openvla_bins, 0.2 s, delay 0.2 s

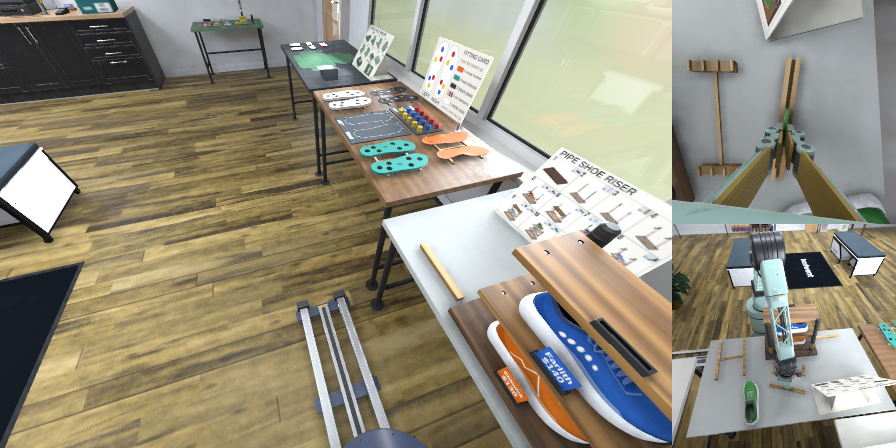R 859 329 619, 0 67 75, 100 0 -1, 4. Base. Head 37 48. Camera 731, 0 -67 -74

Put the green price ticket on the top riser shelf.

126 114 112 128 126 128 0 128 128 128 128 128
